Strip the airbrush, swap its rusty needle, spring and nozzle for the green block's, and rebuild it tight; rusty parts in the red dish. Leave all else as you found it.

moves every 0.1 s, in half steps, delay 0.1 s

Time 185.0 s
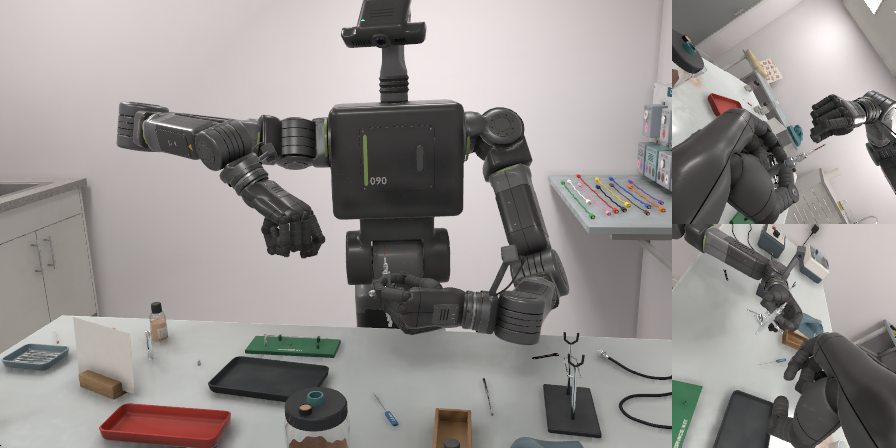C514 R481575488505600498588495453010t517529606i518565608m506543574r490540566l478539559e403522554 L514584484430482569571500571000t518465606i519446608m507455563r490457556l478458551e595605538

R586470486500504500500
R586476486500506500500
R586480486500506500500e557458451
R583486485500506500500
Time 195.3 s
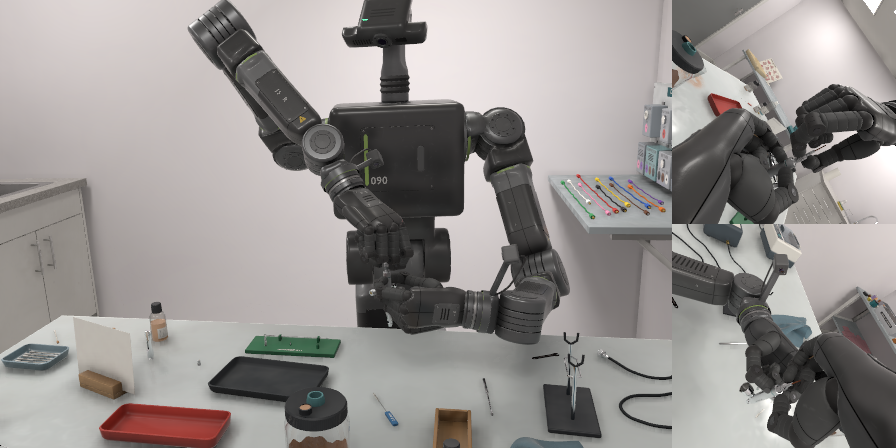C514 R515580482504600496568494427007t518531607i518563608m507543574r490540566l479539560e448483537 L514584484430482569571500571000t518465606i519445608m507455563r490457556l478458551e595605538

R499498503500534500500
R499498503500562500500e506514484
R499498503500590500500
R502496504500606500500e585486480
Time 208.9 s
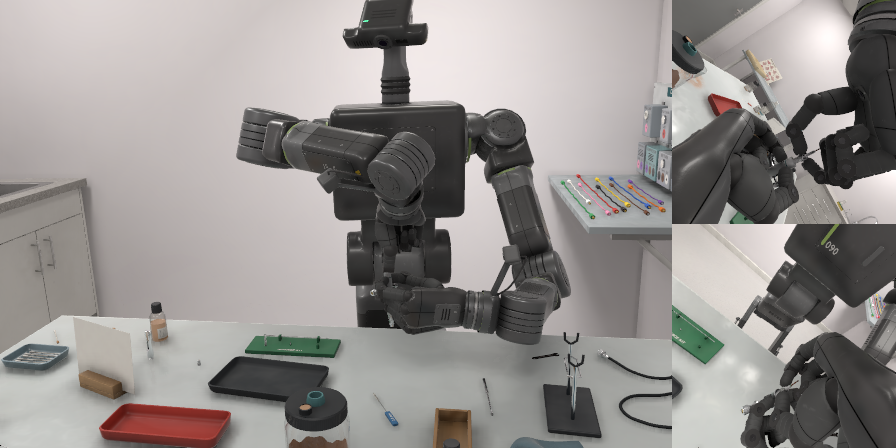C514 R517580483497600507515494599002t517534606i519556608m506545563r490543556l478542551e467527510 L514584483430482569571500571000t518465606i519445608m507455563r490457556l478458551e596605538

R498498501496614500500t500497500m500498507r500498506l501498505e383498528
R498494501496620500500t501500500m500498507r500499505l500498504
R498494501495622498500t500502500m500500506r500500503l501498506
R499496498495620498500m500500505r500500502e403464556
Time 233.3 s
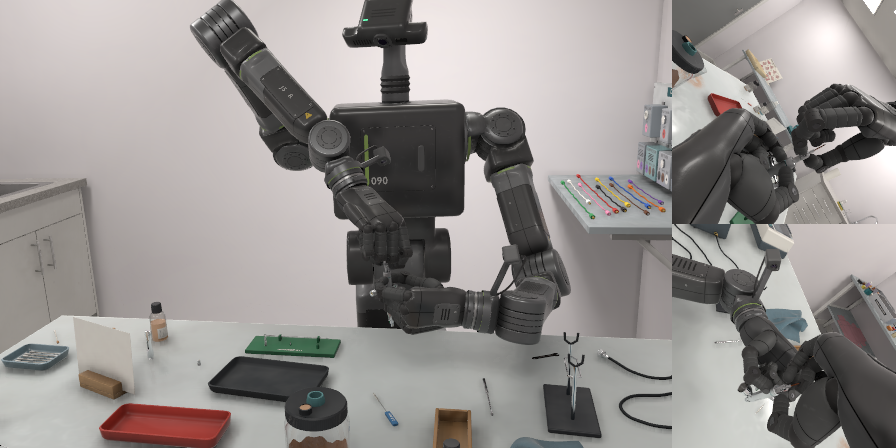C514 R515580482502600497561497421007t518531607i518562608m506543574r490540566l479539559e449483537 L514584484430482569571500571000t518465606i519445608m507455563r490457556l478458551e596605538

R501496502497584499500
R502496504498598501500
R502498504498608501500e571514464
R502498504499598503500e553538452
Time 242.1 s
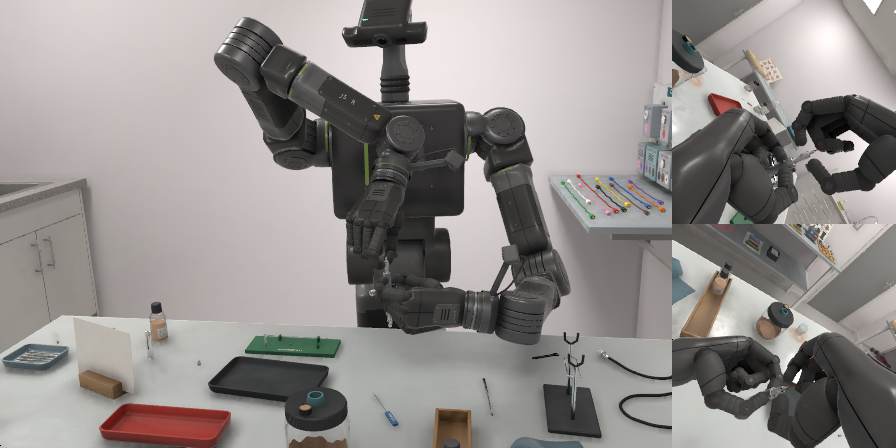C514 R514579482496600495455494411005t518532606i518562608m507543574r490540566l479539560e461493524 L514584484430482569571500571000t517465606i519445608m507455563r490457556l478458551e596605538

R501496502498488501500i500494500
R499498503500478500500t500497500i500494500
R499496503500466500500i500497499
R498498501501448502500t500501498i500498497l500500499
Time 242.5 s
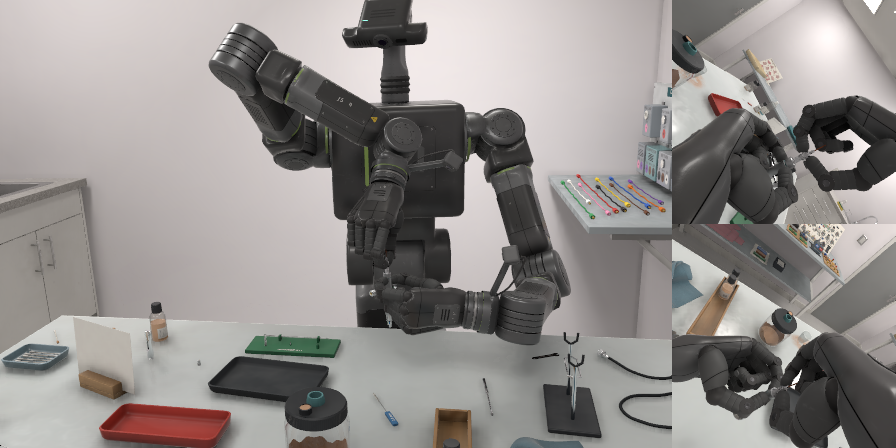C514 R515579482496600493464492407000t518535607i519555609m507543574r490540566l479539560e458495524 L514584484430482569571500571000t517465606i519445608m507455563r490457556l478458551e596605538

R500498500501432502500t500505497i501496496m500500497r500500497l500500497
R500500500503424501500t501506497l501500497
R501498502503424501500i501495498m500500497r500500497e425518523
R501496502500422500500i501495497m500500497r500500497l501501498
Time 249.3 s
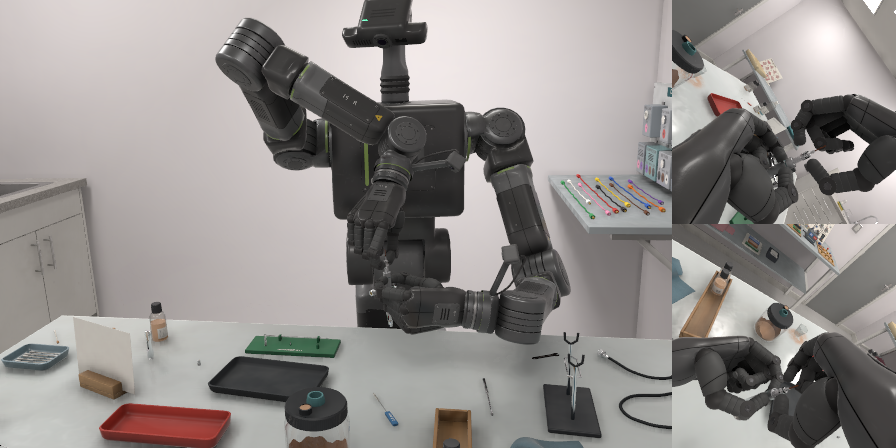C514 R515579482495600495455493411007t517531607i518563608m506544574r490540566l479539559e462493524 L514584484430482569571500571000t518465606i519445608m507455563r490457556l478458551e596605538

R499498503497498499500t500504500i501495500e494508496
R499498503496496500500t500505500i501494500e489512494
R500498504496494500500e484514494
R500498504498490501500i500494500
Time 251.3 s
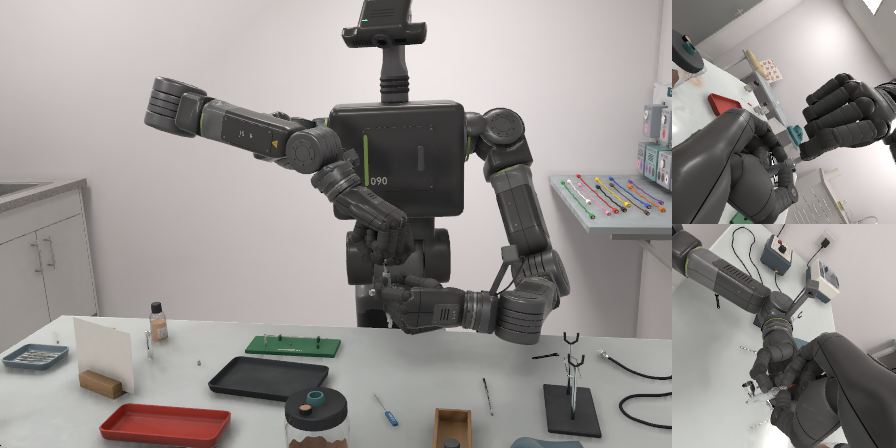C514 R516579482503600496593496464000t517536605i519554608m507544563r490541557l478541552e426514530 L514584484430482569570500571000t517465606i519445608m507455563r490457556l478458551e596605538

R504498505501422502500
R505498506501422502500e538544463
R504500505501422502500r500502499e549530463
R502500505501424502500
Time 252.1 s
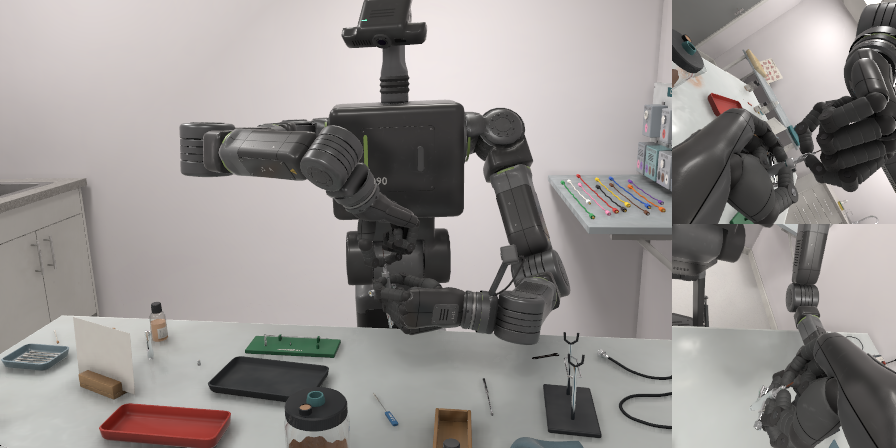C514 R516579483503600502574496567000t517537605i519554608m507545563r490543556l478542551e442532516 L514584484430482569571500571000t518465606i519445608m507455563r490457556l478458551e596605538

R501498506502424504500e580492478
R500500504502424504500
R498498505501426502500e573488487
R498500505501436502500
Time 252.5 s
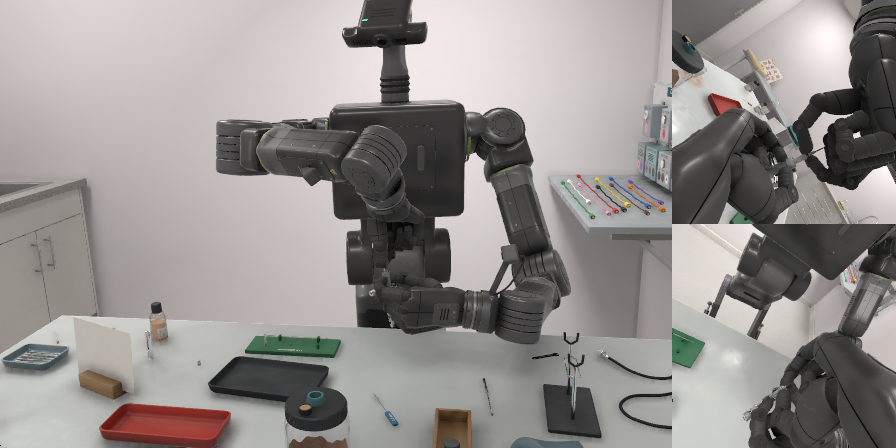C514 R516579483500600504528496596000t517536605i519554608m507545563r490543556l478542551e458531511 L514584484430482569571500571000t518465606i519445608m507455563r490457556l478458551e596605538

R497498503501448502500
R497498503501468502500
hold
hold
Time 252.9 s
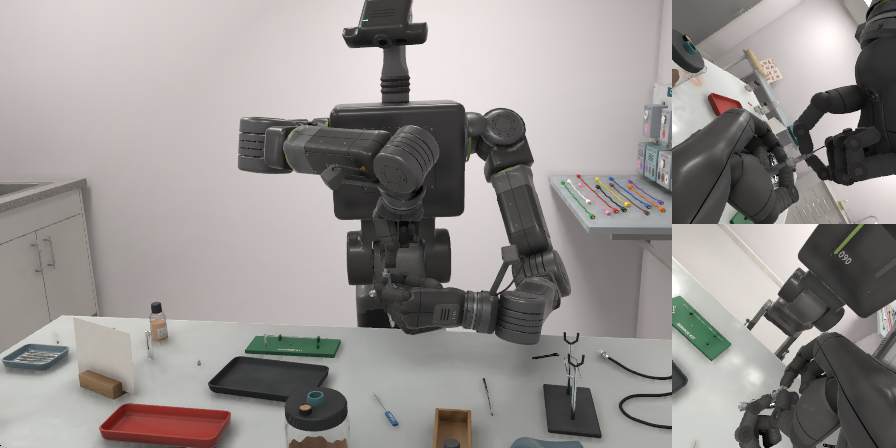C514 R516579483498600505497495600000t517536606i519554608m507545563r490543556l478542551e468530509 L514584484430482569571500571000t518465606i519445608m507455563r490457556l478458551e596605538

R498500501502504499500t501505498i501494496e503494501
R498500501504508498500t501502499i501497498e501490502
R498498501502520499500t500499500i500501500
R498498501500534500500t500499500
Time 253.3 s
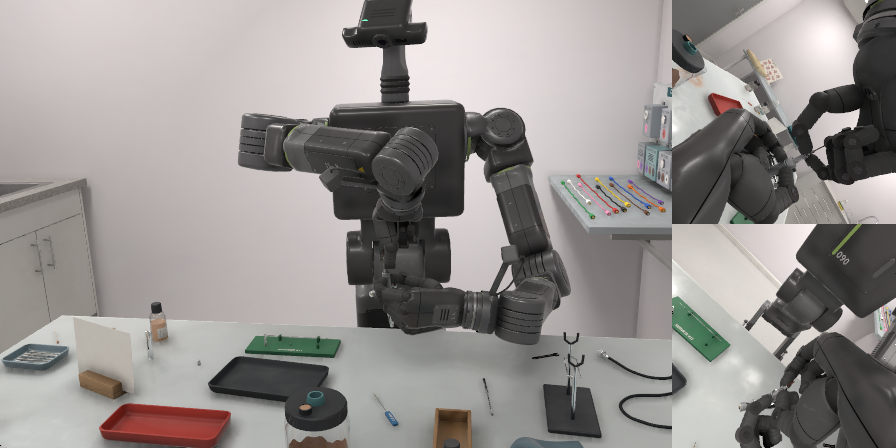C514 R516579483498600506500494600000t517536606i519554608m507545563r490543556l478542551e468529509 L514584484430482569571500571000t518465606i519445608m507455563r490457556l478458551e596605538

R498500501498558501500t500498500i500502500
R498500501498580501500t500497501i499502500
R498498501497600499500t500495500i499505499m500500501e401494522
R498496501497614499500t500496500i499507499m500499505r500499502l500499501
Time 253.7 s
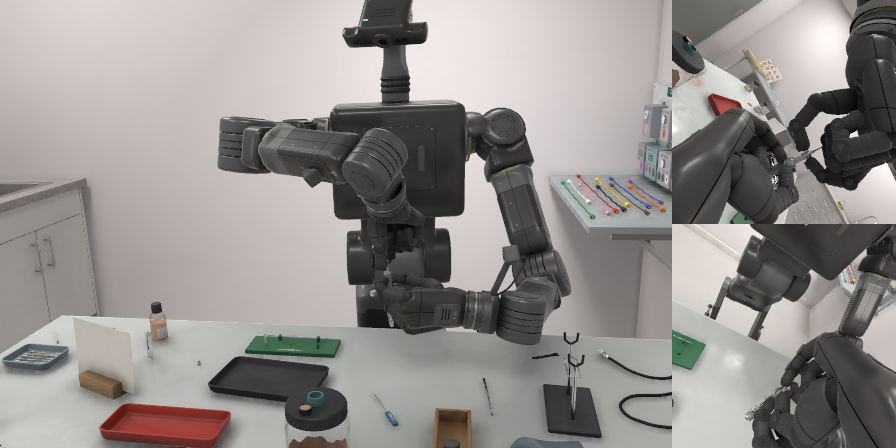C514 R516579483500600505543495590003t517533606i518557608m507545563r490543556l478542551e459530511 L514584483430482569571500571000t518465606i519445608m507455563r490457556l478458551e596605538

R498496501497620499500t500499500m500498507r500498506l501498505e381482547
R500496500497620497500m500498508r500498504l500498504
R500496500497616497500m500500506r500498506l501499506e406458559
R500494500497610497500m500501504r500499505
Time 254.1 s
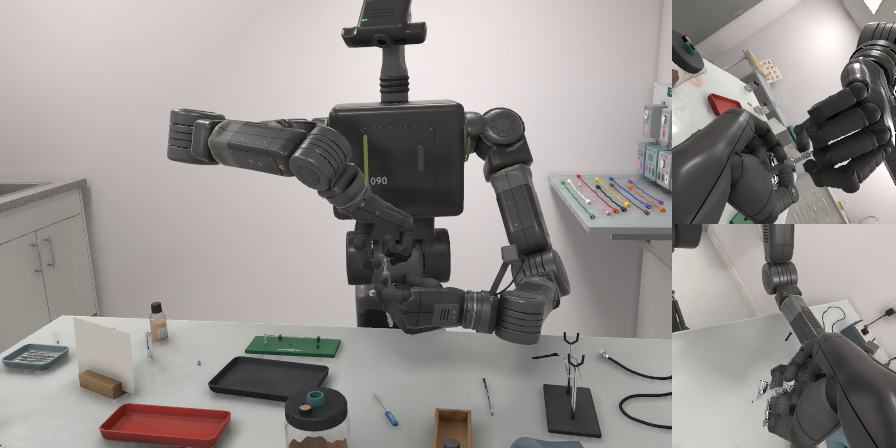C514 R516579482502600502596497529007t517531606i518563607m507543571r490541560l478540555e436526519 L514584484430482569571500571000t518465606i519445608m507455563r490457556l478458551e596605538

R501494502497596497500m500500502r500499505l501499504e460430548
R502496504498580496500m500500502r500500502l500500502
R501496502499570498500r500500501l500500501e514408531
R503496501497562499500
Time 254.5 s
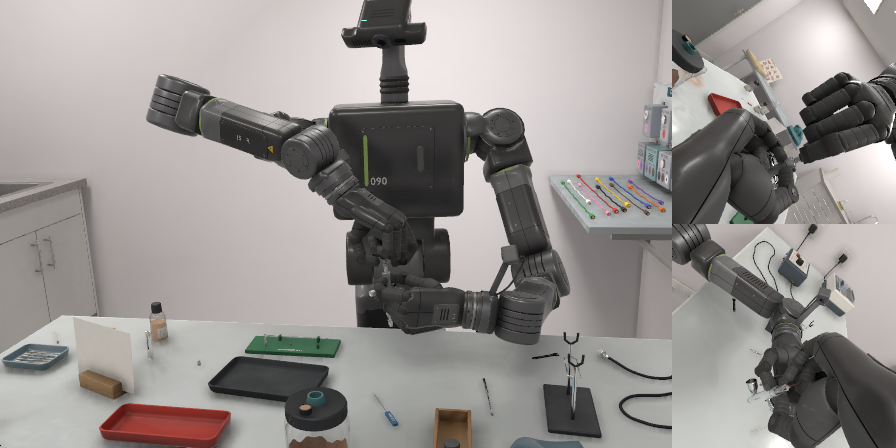C514 R515579482504600498594496466007t517531606i518563607m507543574r490540565l479539559e427513529 L514584484430482569571500571000t518465606i519445608m507455563r490457556l478458551e596605538

R503496503497550499500
R502498504500540500500e575402526
R501498502500536500500e593402527
R499496503500534500500e588422525
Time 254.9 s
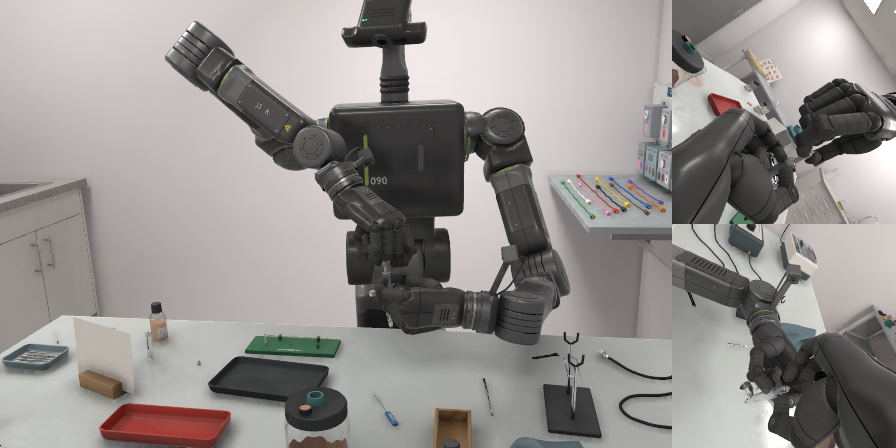C514 R515579482503600496577496436007t517531606i518563607m507543574r490540566l479539559e438492534 L514584484430482569571500571000t518465606i519445608m507455563r490457556l478458551e596605538

R500498504500534500500e550460515
R499500503500534500500
R498500501500542500500
R498496501498566501500
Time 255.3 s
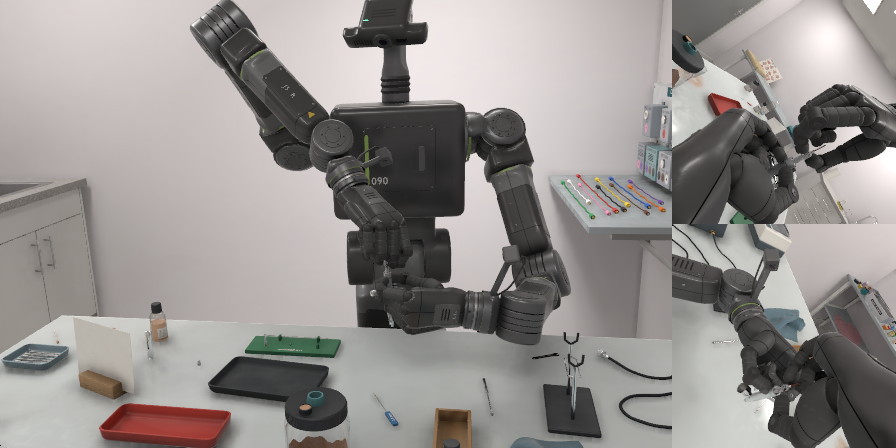C514 R515579482502600496559496420007t517531606i518563607m507543574r490540566l479539559e449483537 L514584484430482569571500571000t518465606i519445608m507455563r490457556l478458551e596605538

R499496503498588501500e539500480
R502496504496602500500e568496476
R504498505496610500500e563526454
R502500505498596501500e541552445
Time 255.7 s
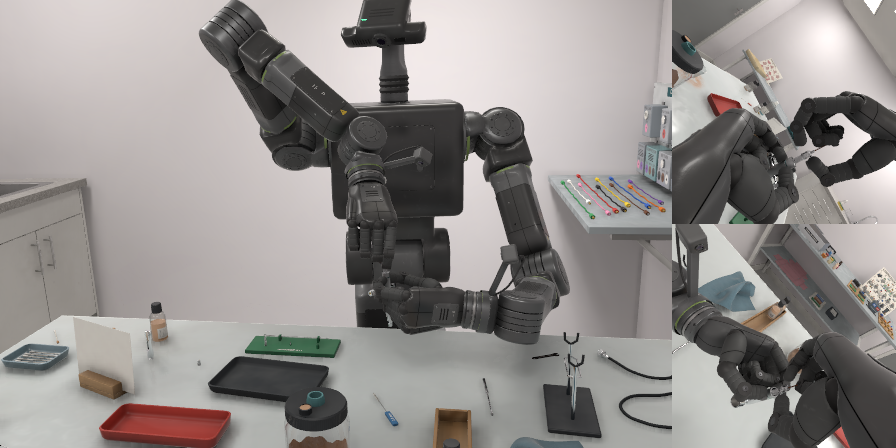C514 R514579482498600494500494400007t517531606i518563607m507543574r490540566l479539559e454484533 L514584484430482569571500571000t518465606i519445608m507455563r490457556l478458551e596605538

R498500505500576500500e528554450
R497500503501546502500e519536470
R498498505501520502500
hold
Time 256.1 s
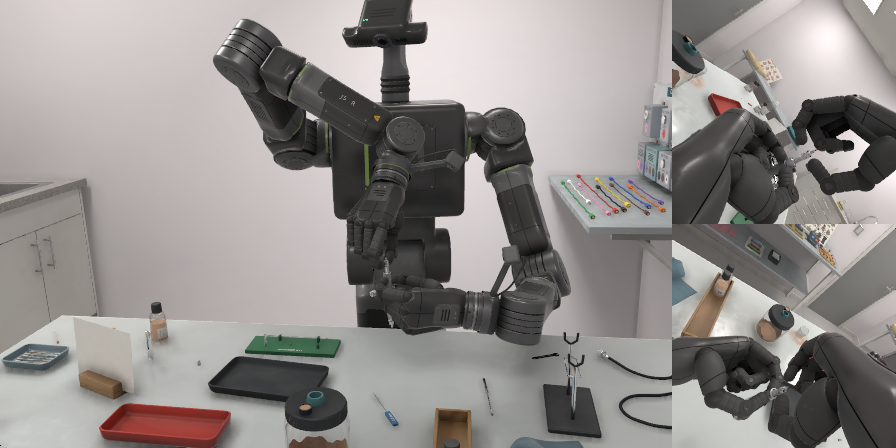C514 R514579482495600495455493411007t517531606i518563607m507543574r490540566l479539559e461493524 L514584483430482569571500571000t518465606i519445608m507455563r490457556l478458551e596605538

hold
hold
R500500500497498499500t500504500i500497500e491508495
R500498500497496497500t501505500i501496500e484514494
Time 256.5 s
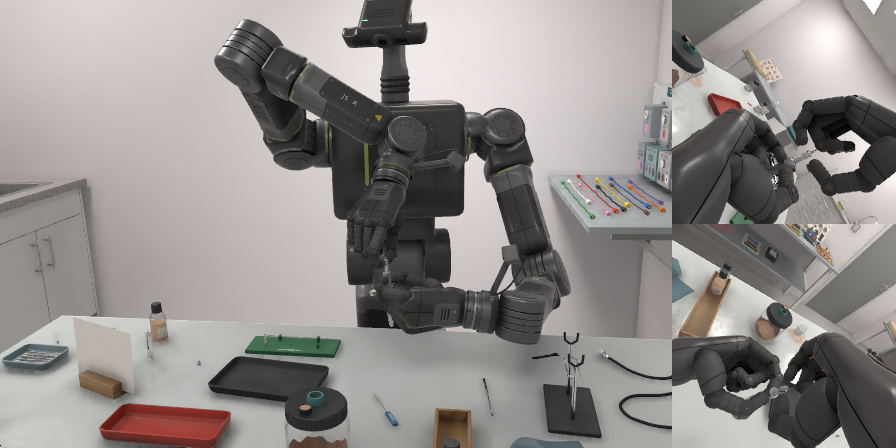C514 R514579483495600495455493411007t517531606i518563607m507543574r490540566l479539559e461493524 L514584484430482569571500571000t518465606i519445608m507455563r490457556l478458551e596605538

R499498503497494499500i501495500e482516493
R499498503498490501500t500502500i500495500e481514496
R499498503500478500500t500496500i500496500
R499498503500464500500t500496500i500495500
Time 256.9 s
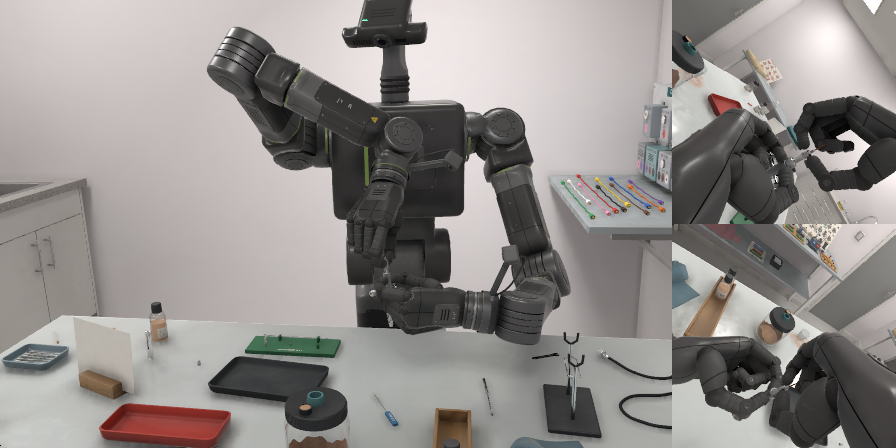C514 R515579482496600493460492409000t518535606i518557608m507543574r490540566l479539559e458496523 L514584483430482569571500571000t518465606i519445608m507455563r490457556l478458551e596605538

R498496501500448500500i501495500
R500498500501436502500i500498500
R501498502503430501500t500502499i500499499m500500499e428512521
R501498502502428499500t500505498i500497497m500500497r500500498l500500498
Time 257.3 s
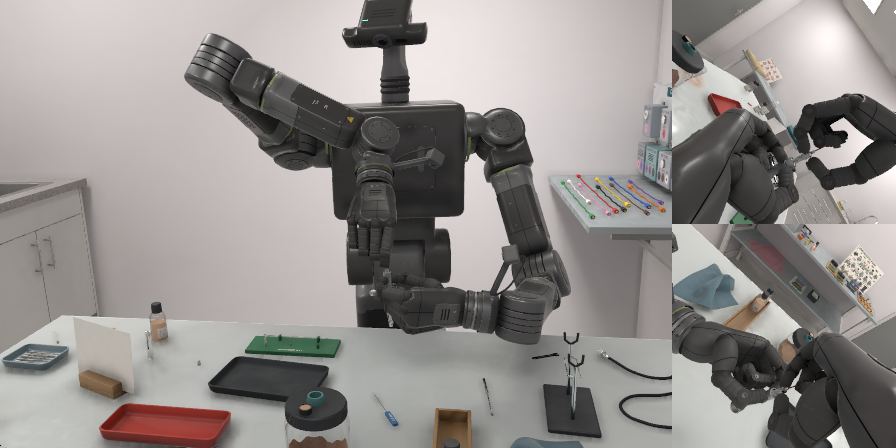C514 R515579482498600493498492400002t518532606i519554608m507543574r490540566l479539559e447498525 L514584484430482569571500571000t518465606i519445608m507455563r490457556l478458551e596605538

R501496502500426500500t500507497i501495496r500500497l501500497e437514526
R501498502500426500500m500500497
R501498502501428502500t501506498i501494497m500500497r500500497l501501497
R502498504503430501500i501493497m500500497r500500497
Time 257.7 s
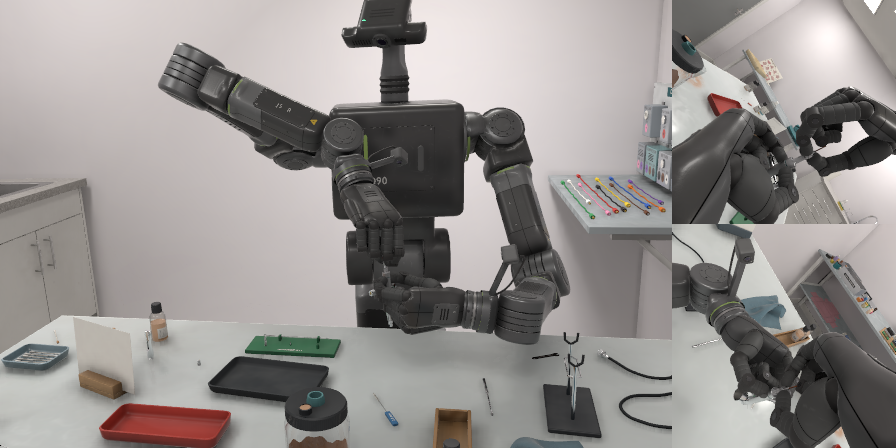C514 R515579482501600493549494413000t517536605i519554607m507543571r490540563l479539557e434501530 L514584484430482569571500571000t518465606i519445608m507455563r490457556l478458551e596605538

R503498503502436499500m500500497l500500498
R504496500500440500500m500500497r500500497l500500498e473536499
R503498501500440500500m500500497l500500498e468576486
R501498502501434502500e469598479
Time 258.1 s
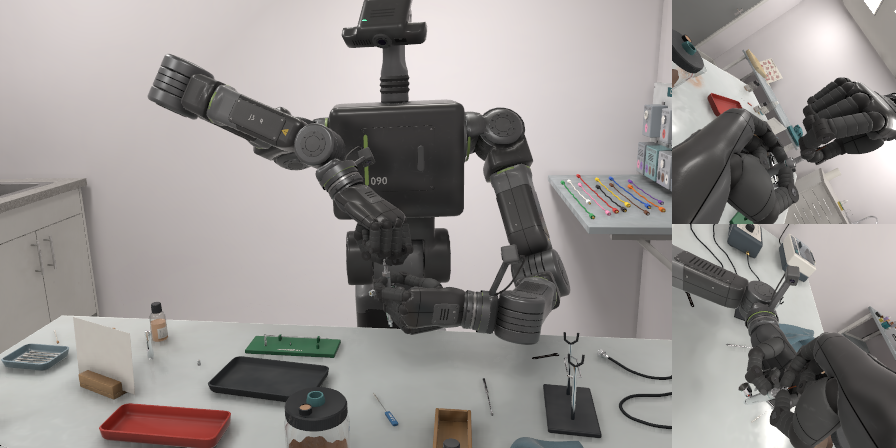C514 R516578482503600495582495443000t518536605i519554608m507544567r490540559l479540554e428505532 L514584484430482569571500571000t518465606i519445608m507455563r490457556l478458551e596605538

R499500503501430502500m500500497r500501498l500501498
R502498504500428500500
R504498505502426499500
R504498505501426502500m500501499r499501499l500501499
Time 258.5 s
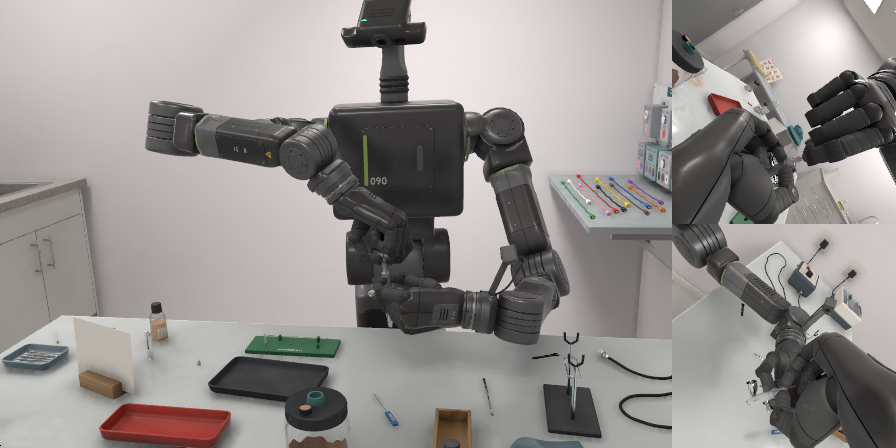C514 R516578482505600498599495489000t518536605i519554608m507544564r490541557l478541552e425523527 L513584484430482569571500571000t518465606i519445608m507455563r490457556l478458551e596605538

R504498505501426502500e547530464
R503498503501426502500
R502498504501426502500t500505498m500501499r500502499
R502498504501426502500e570512465
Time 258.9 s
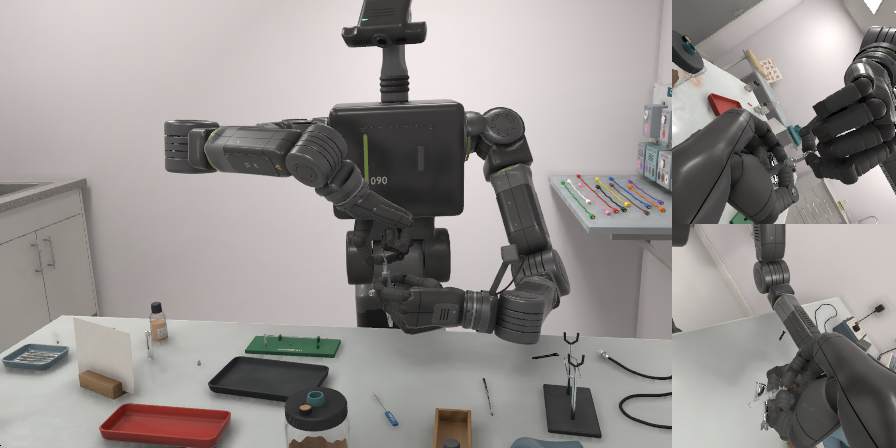C514 R516578482504600502591495540000t518536605i519554608m507545563r490542556l478542551e434531520 L514584484430482569571500571000t518465606i519445608m507455563r490457556l478458551e596605538

R500498504501426502500
R501498506501426502500
R501498506499428503500e574490478
R500496504499428503500
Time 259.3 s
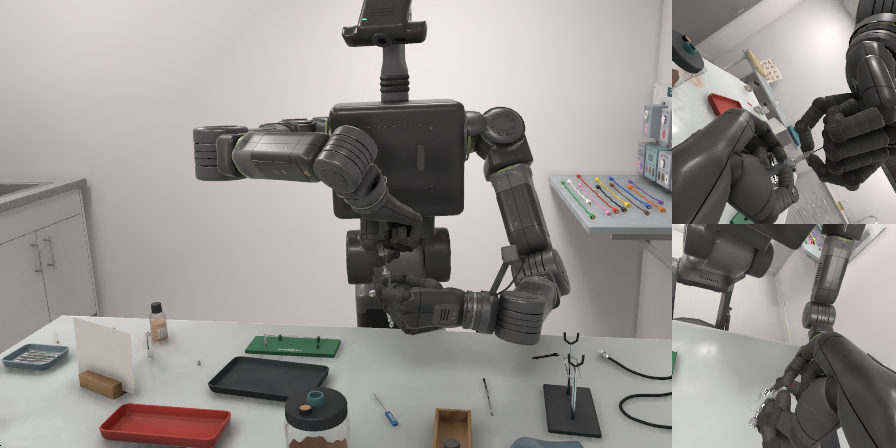C514 R516578483503600504559495581000t517536606i519554608m507545562r490543556l478542551e448533513 L514584484430482569571500571000t518465606i519445608m507455563r490457556l478458551e596604538

R500496504501428502500e576492484
R500496504501428502500
R499498503501432502500e565488493
R497500503501442502500e556470497
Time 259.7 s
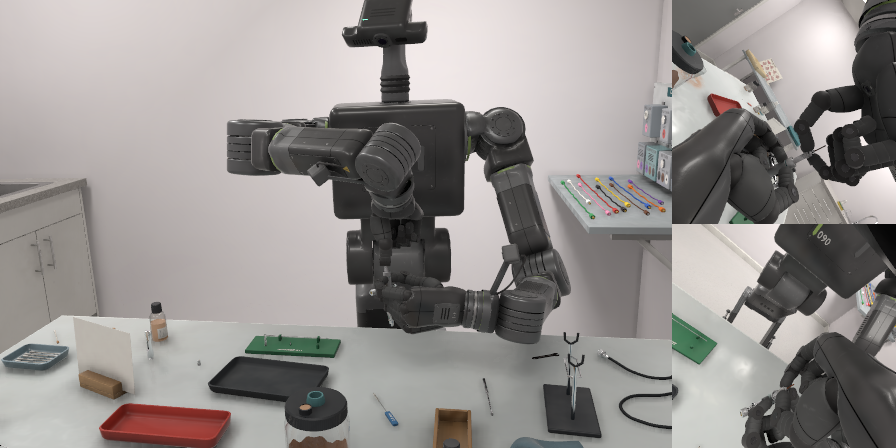C514 R516578483500600505511495599000t517536606i519553608m507545562r490543556l478542551e463531510 L514584484430482569571500571000t518465606i519445608m507455563r490457556l478458551e596605538

R497496503501458502500e541458504
R499496503498480501500
R499496503
R499496503500500500500
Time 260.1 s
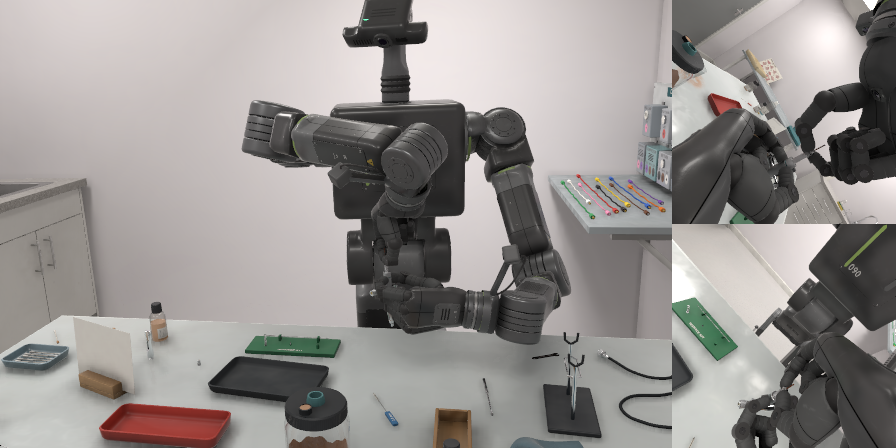C514 R516578483498600504486495599000t517536606i519553608m507545562r490543556l478542551e471525510 L514584484430482569571500571000t518465606i519445608m507455563r490457556l478458551e596605538

hold
R499496503
hold
hold
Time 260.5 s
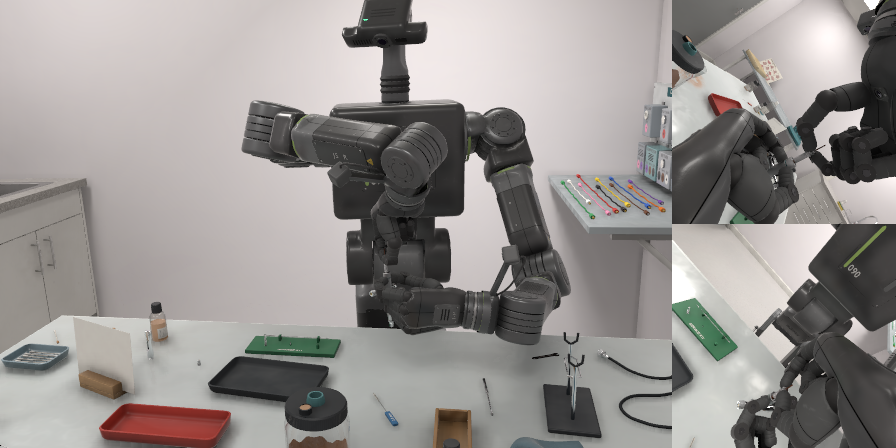C514 R516577483497600505486495599000t517536606i519553608m507545562r490543556l478542551e471525510 L514584483430482569571500571000t518465606i519445608m507455563r490457556l478458551e596605538

hold
R499494503500502500500
R499490503500506500500t501503499i501495497
R501482502500522500500t501502499i501496497
R501476502497540499500m500500501r500500501e477486502
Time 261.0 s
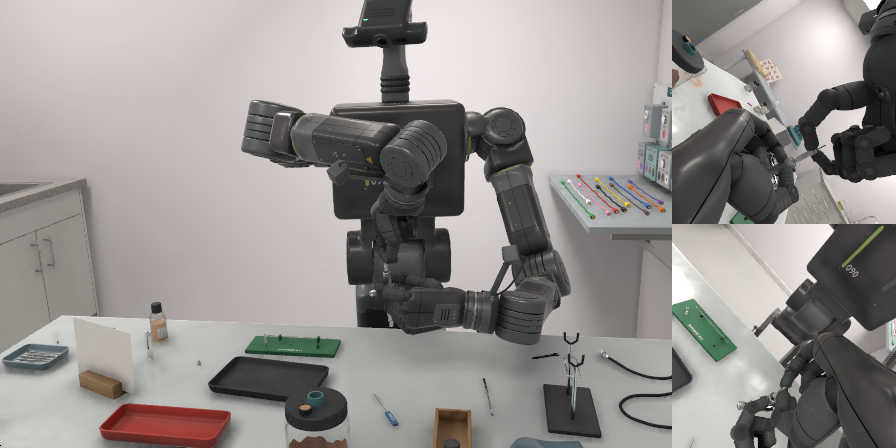C514 R516577483497600505488495599000t517536606i519553608m507545562r490543556l478542551e471525510 L514584484430482569571500571000t518465606i519445608m507455563r490457556l478458551e596605538

R498470501497562499500t501502499i501497498m500499502l501500501e455478507
R498468501497578499500r500499502l501499502e439478510
R497468499500582500500t500501500i500498499m500499502e430482516
R498470501500574500500m500500502r500499502
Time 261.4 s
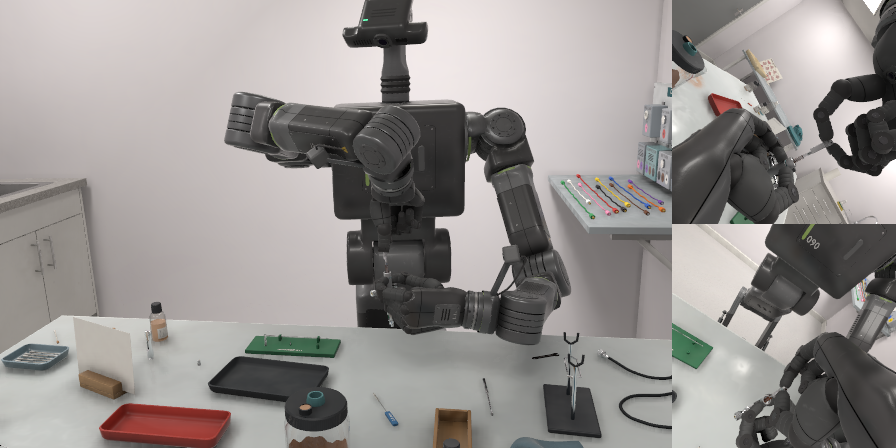C514 R516571483499600504528496596000t518535606i519553607m507544564r490543557l479542552e462521512 L514584484430482569571500571000t518465606i519445608m507455563r490457556l478458551e596605538

R500476500499558498500l500500501
R501484502497538499500m500500502e460506509
R501492502500518500500r500500501l500500501
hold
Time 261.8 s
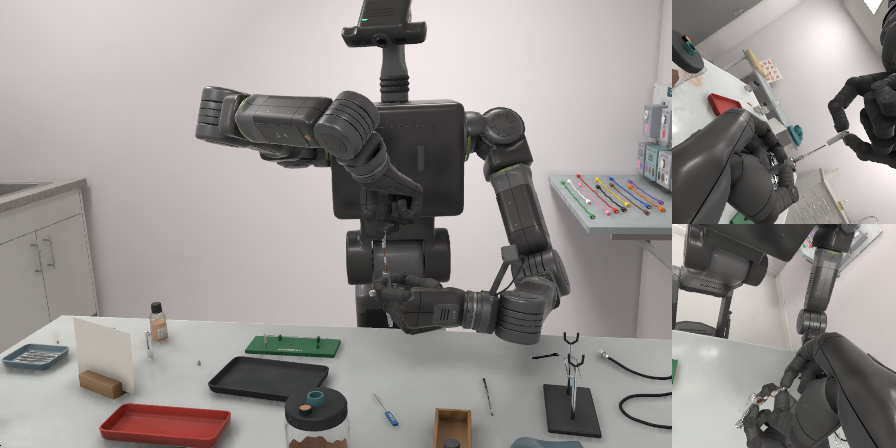C514 R516567483501600503565497576000t518535606i519553608m507544566r490542559l478541553e450519515 L514584484430482569571500571000t518465606i519445608m507455563r490457556l478458551e596605538

hold
hold
Rm499500501l501499501
R493498503497502499500
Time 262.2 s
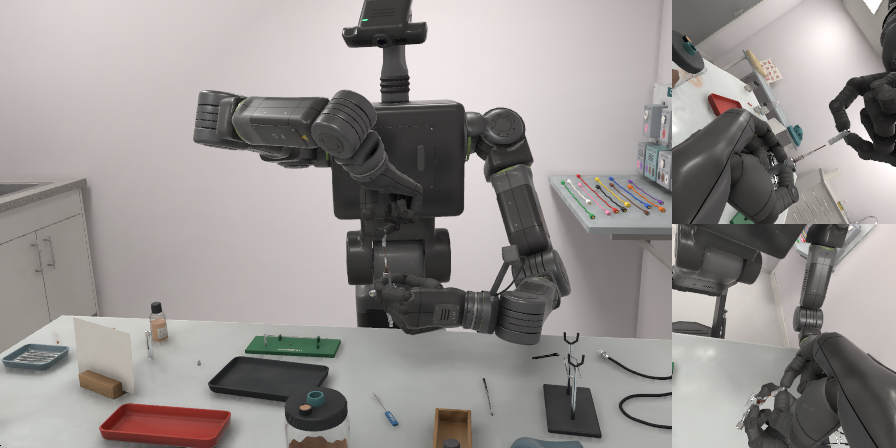C514 R516567482501600504567496574000t518534606i519553608m507544567r490542560l478541554e449520515 L514584483430482569571500571000t518465606i519445608m507455563r490457556l478458551e596605538

R482498504497508499500
R460500504500516500500
R437502506500524500500
R416506507499532498500e412500543
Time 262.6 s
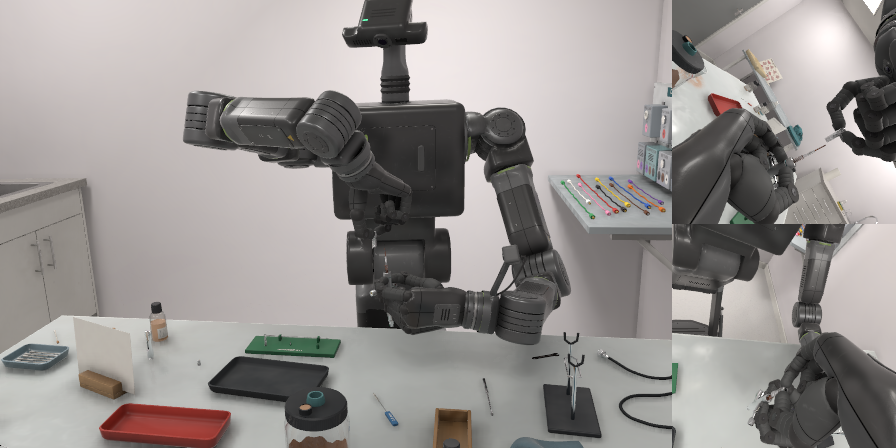C514 R511567483501600503573497569000t518534606i519553608m506544568r490542560l479540555e444520517 L514584484430482569571500571000t518465606i519445608m507455563r490457556l478458551e596605538

R404508506499538498500
R400514507499540498500
R400522507499540498500e411516566
R400530507499540498500e419516569
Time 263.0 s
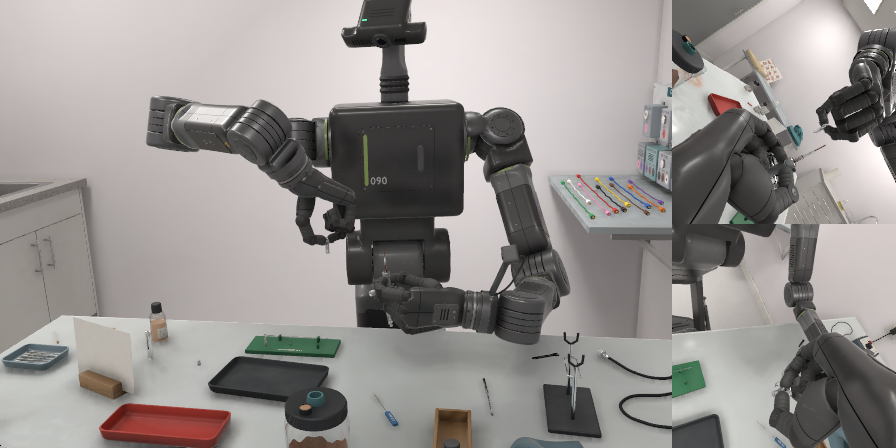C514 R491570484504600502588496547000t518534606i519553608m506544568r490542560l479540555e425521527 L514584484430482569571500571000t518465606i519445608m507455563r490457556l478458551e596605538

R402534506498540501500e428520569
R402540506498540501500e436524568
R402548506498540501500e441528570
R400554507498540501500e448532569
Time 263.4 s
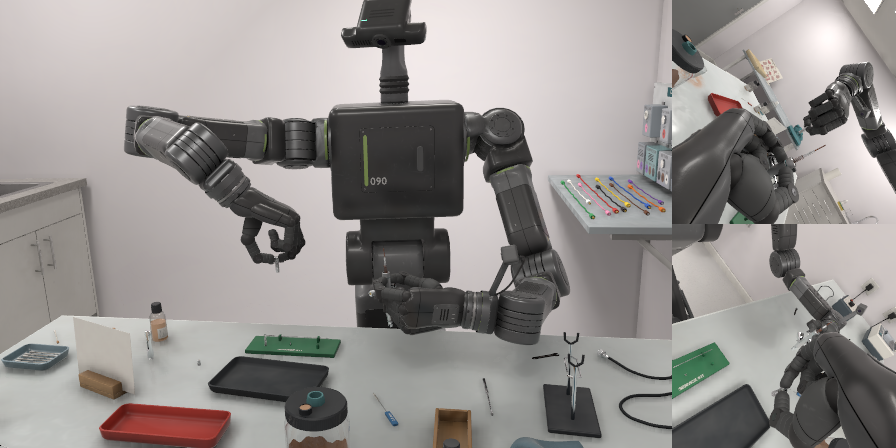C514 R470578485504600500598496519000t518534606i519553608m506544568r490542560l479540555e410525542 L514584484430482569571500571000t518465606i519445608m507455563r490457556l478458551e596605538

R402562506498540501500e456530568
R402570506498540501500e463530565
R405576507498540501500e470530560
R407580507498538501500
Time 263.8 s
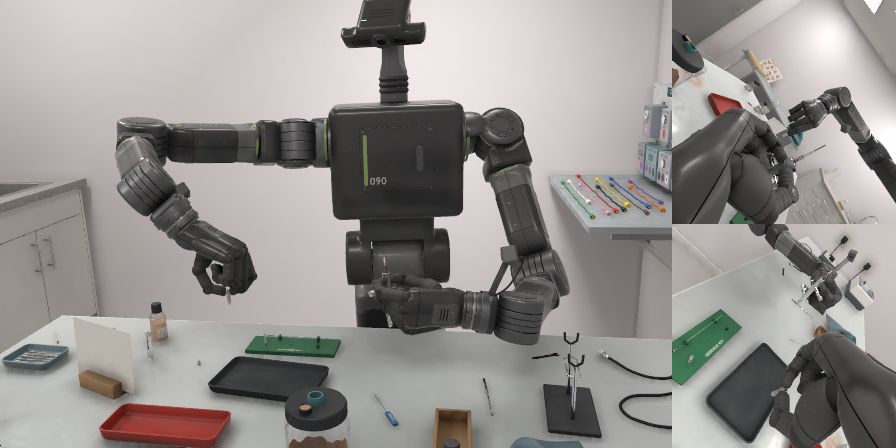C514 R449592485504600497599496490000t518534606i519553608m506544568r490542560l479540555e400532556 L514584484430482569571500571000t518465606i519445608m507455563r490457556l478458551e596605538

R408586506498536501500
R424584506498530501500
R445578505498522501500
R471564504498514501500
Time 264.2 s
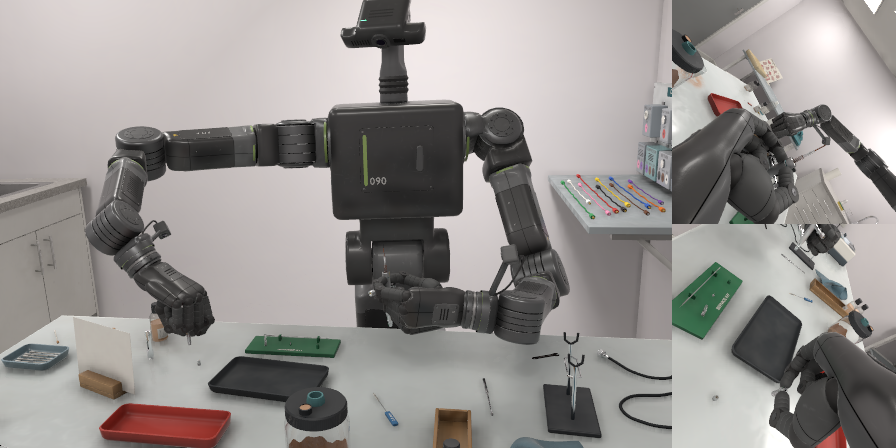C514 R431610486503600496594496467000t518534606i519553608m506544568r490542560l479540555e396538565 L514584484430482569571500571000t518465606i519445608m507455563r490457556l478458551e596605538

R490552502
R501542502
R503532501
R501522502e503504492
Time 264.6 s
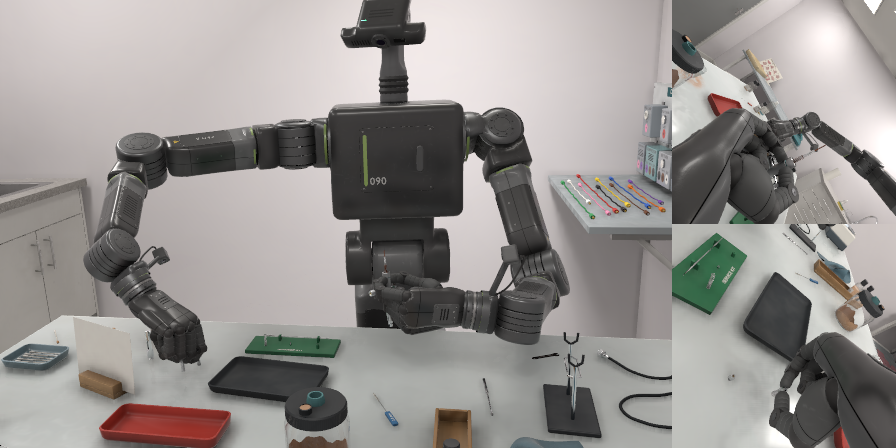C514 R428621486503600496593496463000t518534606i519553608m506544568r490542560l479540555e396542564 L514584484430482569571500571000t518465606i519445608m507455563r490457556l478458551e596605538

R503512501e503498492
R503504501
hold
R502500504
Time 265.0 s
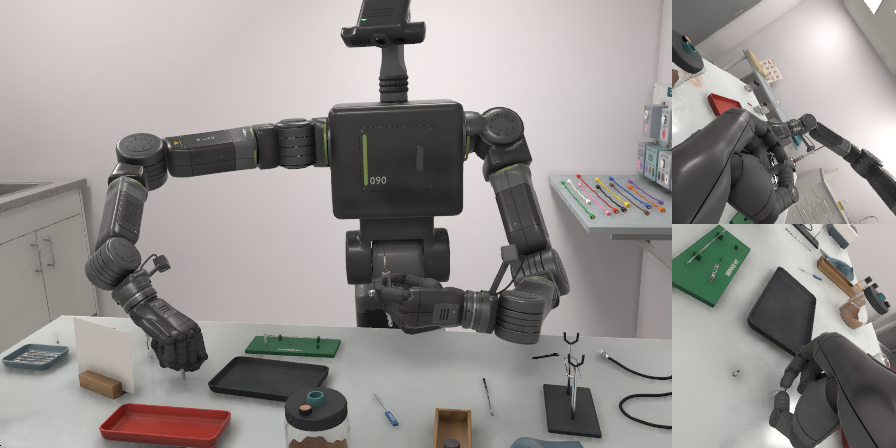C514 R428624486503600495593496463000t518535606i519553608m506544568r490542560l479540555e397542563 L514584484430482569571500571000t518465606i519445608m507455563r490457556l478458551e596605538

hold
hold
R503498501
Rt500502499i500499500r500499501
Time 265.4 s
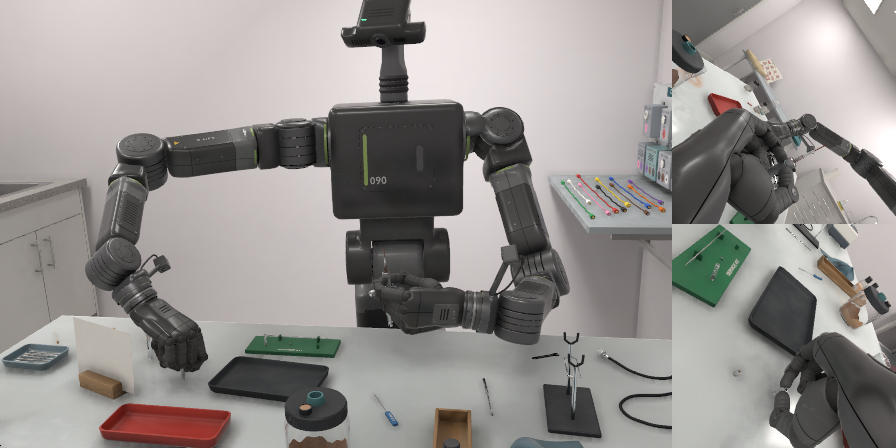C514 R428624486503600495593496463000t518535606i519553608m506544568r490542560l479540555e397542563 L514584484430482569571500571000t518465606i519445608m507455563r490457556l478458551e596605538

hold
Rt500501500r500501500
R502498504t500499500i500500499r500501499
Rt500498500i500501499
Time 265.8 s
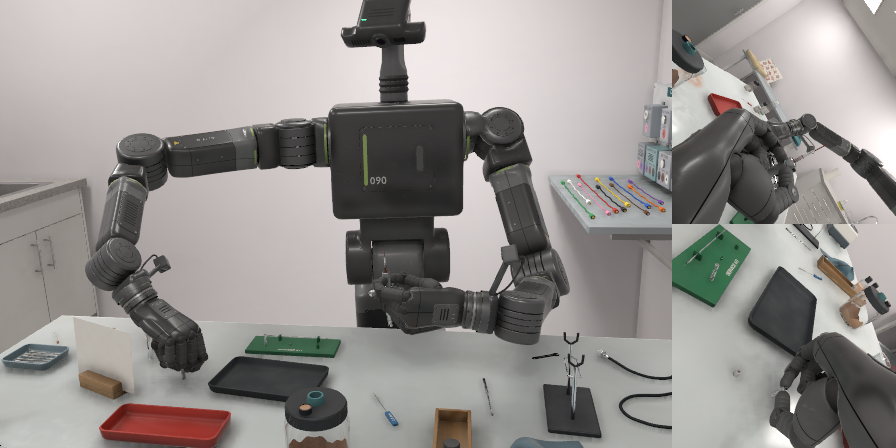C514 R428624486503600495593496463000t518535606i519554608m506544568r490542560l479540555e397542563 L514584484430482569571500571000t518465606i519445608m507455563r490457556l478458551e596605538

Rt500497500i500502499
R501498502t500497500i500503500
Rt500494500i499507500m500500501r500499501l500500501 Lt503480489i505521482
Rt500496500i499509500m500499503r500499503l500500502
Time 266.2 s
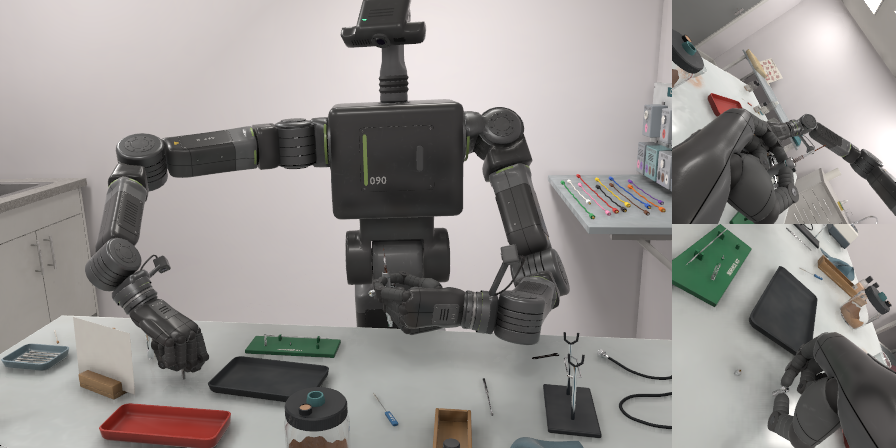C514 R428624487503600495593496463004t518531606i519557607m506544568r490542560l479540555e397543563 L514584484430482569571500571000t518465606i519445608m507455563r490457556l478458551e596605538

Rt500499500i499507500m500499504r500498503l500499504
Rr500498503l500499503
Rm500500502r500500502l500500502
Rm500500502r500500502l500500501
hold
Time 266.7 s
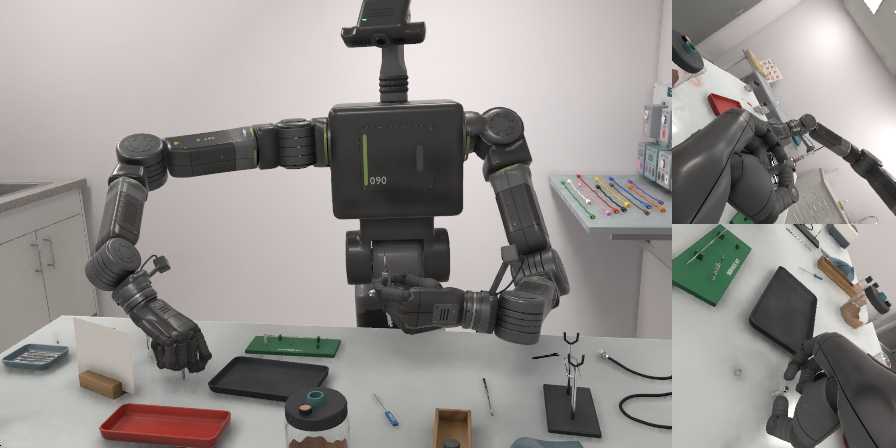C514 R428624487503600495593496463010t518529606i518565607m506543572r491540564l479539559e397543563 L514584484430482569571500571000t518465606i519445608m507455563r490457556l478458551e596605538

R503490501m500501502r500500502
R503480503
R510464502
R519448503
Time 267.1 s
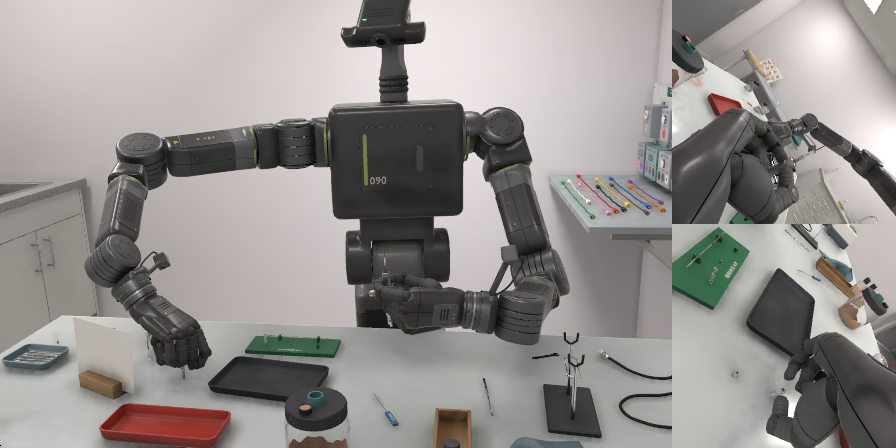C514 R428622487503600495593496463010t518529606i518565607m506544574r491540566l479539559e397542564 L514584484430482569571500571000t518465606i519445608m507455563r490457556l478458551e596605538

R539426500
R560412497
R580404497e501470497 Le502500499
R589404498502500499500e505470487
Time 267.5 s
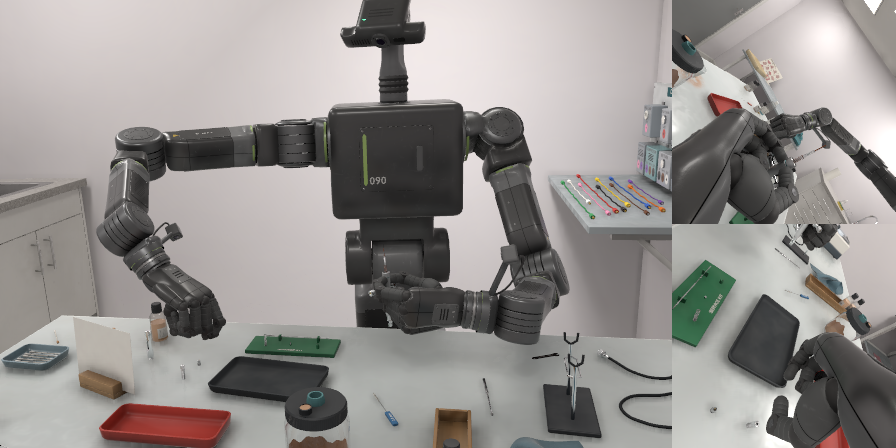C514 R437607486503600495593496463010t518529606i518565607m506544574r491540566l479539559e396539566 L514584484430482569571500571000t518465606i519445608m507455563r490457556l478458551e596605538

R595408497e509466481
R592416496
R592424496
R592430496
